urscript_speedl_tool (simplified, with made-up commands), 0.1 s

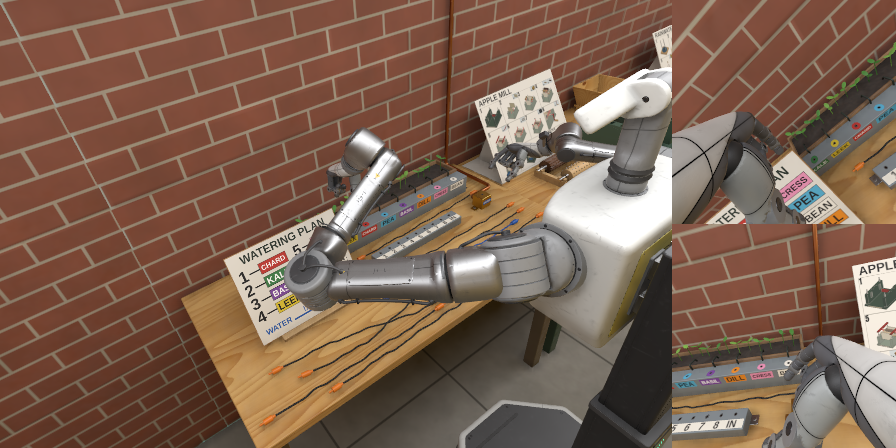R 477 813 1298, -67 71 -22, -31 0 95, 51, tips 11 3 134, 17 94 134, 7 47 81, -11 43 72. L -53 672 1005, -9 99 -5, 53 1 -85, 54, tips 11 -3 134, 16 -99 136, 7 -47 81, -11 -43 72. Base. Camera 1003, -7 60 80, 99 12 0

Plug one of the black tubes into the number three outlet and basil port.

right: speedl(in_tool([-0.007, 0.073, 0.054, 0.00, 0.00, 0.00]), a=5)
right: rq_move(162)
right: set_thumb([0.010, 0.030, -0.037])
right: set_index([0.002, -0.037, -0.037])
right: set_middle([0.000, 0.000, 0.000])
right: set_ring([0.000, 0.000, 0.000])
left: speedl(in_tool([0.095, -0.057, 0.184, 0.04, -0.42, 0.11]), a=5)
left: rq_move(152)
left: set_thumb([0.005, -0.030, -0.037])
left: set_index([0.001, 0.037, -0.018])
left: set_middle([0.000, 0.000, 0.000])
left: set_ring([0.000, 0.000, 0.000])
set_base([0.000, 0.000, 0.00])
